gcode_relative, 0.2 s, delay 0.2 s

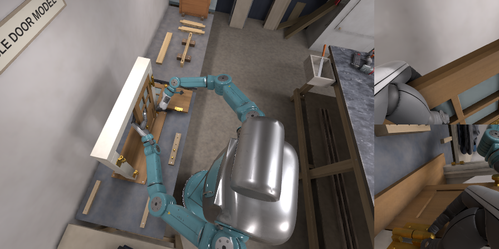R 586 -320 136, 58 10 -81, -18 98 0, 4, tips 16 32 125, 16 57 126, 6 44 64. L 593 -181 321, 10 -91 39, -99 -12 -2, 1, tips 13 -38 124, 21 -53 126, 6 -53 125. Base. Camera 269 191 1098, 9 -44 -89, -94 -34 7

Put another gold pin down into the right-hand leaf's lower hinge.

T1 G91 G1 X0.0 Y0.0 Z0.0 A0.0 B0.0 C0.0 S14.8
T1 M100 (thumb) -1.0 -4.3 0.0
T1 M100 (index) -0.9 7.3 -0.2
T1 M100 (middle) 0.1 0.6 2.0
T2 G91 G1 X0.0 Y0.0 Z0.0 A0.0 B0.0 C0.0 S22.3
T2 M100 (thumb) 0.6 12.4 0.4
T2 M100 (index) 0.1 -12.9 0.1
T2 M100 (middle) -0.8 -10.8 0.2
